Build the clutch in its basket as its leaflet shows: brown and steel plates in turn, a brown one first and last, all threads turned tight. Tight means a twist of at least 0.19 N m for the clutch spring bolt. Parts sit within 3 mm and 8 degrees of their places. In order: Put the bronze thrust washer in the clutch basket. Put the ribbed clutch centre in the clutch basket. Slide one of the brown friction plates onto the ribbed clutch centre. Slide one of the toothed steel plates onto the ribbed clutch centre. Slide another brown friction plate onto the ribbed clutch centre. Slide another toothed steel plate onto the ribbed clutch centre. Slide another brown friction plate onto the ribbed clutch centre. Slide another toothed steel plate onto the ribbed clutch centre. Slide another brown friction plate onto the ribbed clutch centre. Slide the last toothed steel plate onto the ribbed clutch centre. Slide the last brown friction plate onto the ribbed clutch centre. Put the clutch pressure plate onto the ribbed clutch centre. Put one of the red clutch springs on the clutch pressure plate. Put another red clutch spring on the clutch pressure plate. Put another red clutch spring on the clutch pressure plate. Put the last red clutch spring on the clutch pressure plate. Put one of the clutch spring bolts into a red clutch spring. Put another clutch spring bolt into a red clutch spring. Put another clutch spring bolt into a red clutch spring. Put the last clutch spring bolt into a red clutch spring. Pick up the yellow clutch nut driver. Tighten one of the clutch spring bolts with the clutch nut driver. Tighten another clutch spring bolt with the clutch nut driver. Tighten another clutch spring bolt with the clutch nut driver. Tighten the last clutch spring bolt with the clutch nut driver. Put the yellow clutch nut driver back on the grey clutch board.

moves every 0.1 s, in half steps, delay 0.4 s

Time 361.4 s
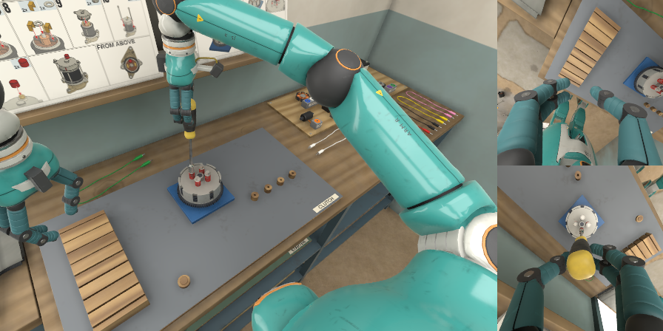C546 R470594378500600500492500400022t500481645i512522647m488518646e539554355 L431600310500600501539499592030t500524645i512477647m488477647e412568242

R501498498500608500500
R501498498501588498500
R501498498501560498500
R501498498500532500500
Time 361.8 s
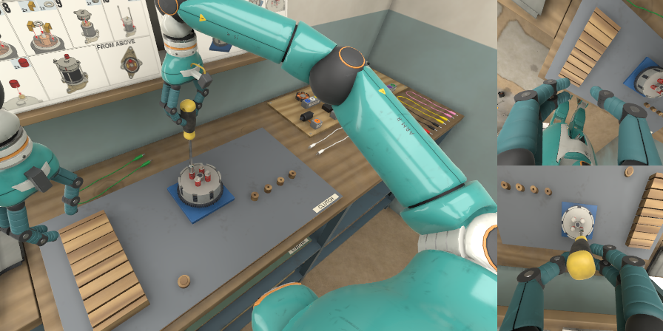C546 R470594378500600500425500433022t500481645i512522647m488518646e540553356 L431600310500600501539499592030t500524645i512477647m488477647e412568242

R500498500
hold
hold
hold
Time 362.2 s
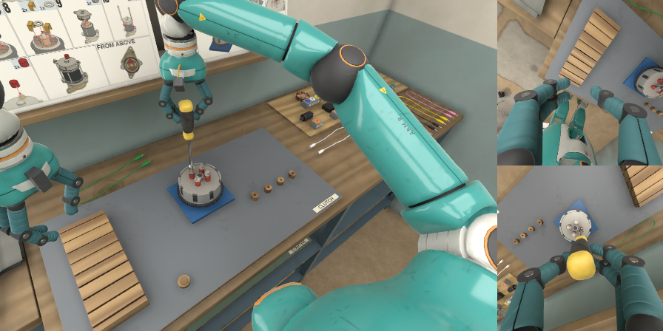C546 R470594378500600500400500492022t500481645i512522647m488518646e540552356 L431600310500600501539499592030t500524645i512477647m488477647e412568242

hold
hold
R501498498
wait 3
R502498501500494500500t500505498i500495498m500497499
R502498501500486500500t500499500i500499500m500499500
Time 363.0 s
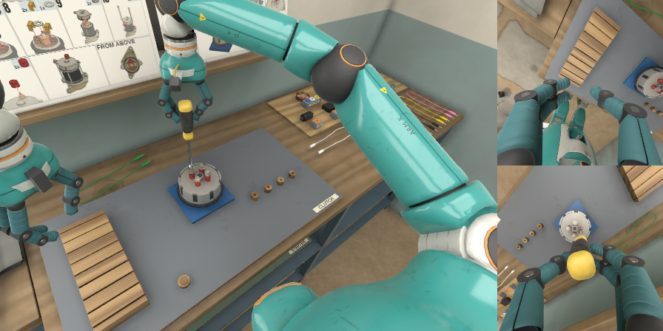C546 R470594378500600500400500496022t500481645i512522647m488518646e540552356 L431600310500600501539499592030t500524645i512477647m488477647e412568242

R500498500501466498500t500499500i500501500m500502500
R500500500501442498500t500498500i500503500m500503500
R498500499500414500500t500497500i500504500m500504500
R499500502500392500500t500492500i500508500m500509500
R499500502500384500500i500505500
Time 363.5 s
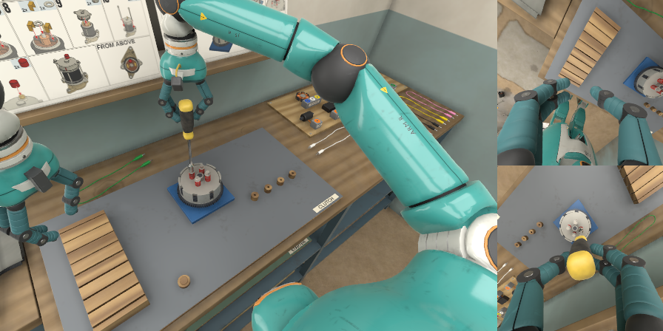C546 R470593378499600500400499491023t500480645i512522646m488518646e540552356 L431600310500600501539499592030t500524645i512477647m488477647e412568242

R497500501498382499500i500502500
R497498501498380499500t500497500m500503500
R498500499500380500500
R498500499499382502500
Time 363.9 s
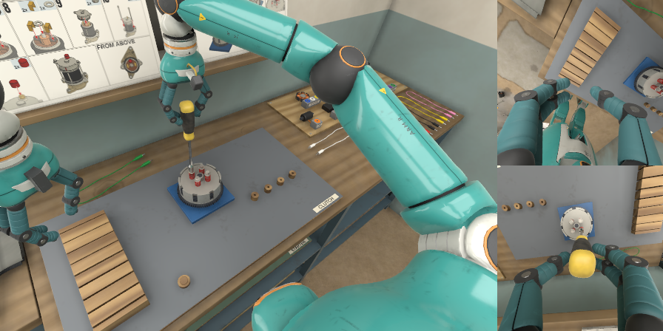C546 R470593378500600500423500436032t500476645i512527647m488523646e540553356 L431600310500600501539499592030t500524645i512477647m488477647e412568242

R499500502500382500500
R500500500500382500500
R499500497498382499500
R498498499498382499500
